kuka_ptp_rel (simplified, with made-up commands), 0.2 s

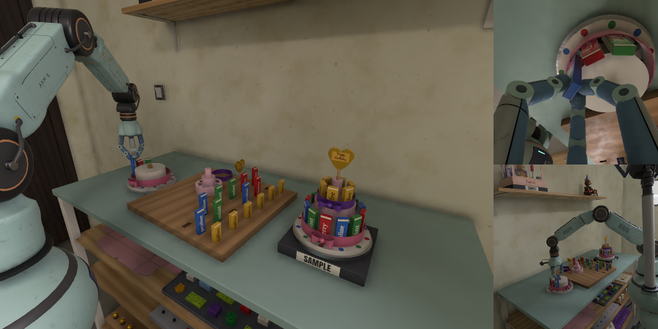R joints -36 44 75 -2 58 98, 476 361 974, -4 1 -100, 49 -87 -2, 6, tips 0 -16 146, 6 7 143, -5 7 143. Torso joints 311. Base. Camera -73 -555 1286, 79 51 -34, 55 -84 0

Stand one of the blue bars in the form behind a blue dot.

PTP_REL {A1 0.07, A2 1.53, A3 0.37, A4 -0.04, A5 -1.89, A6 0.00}
GRIP(5.0)
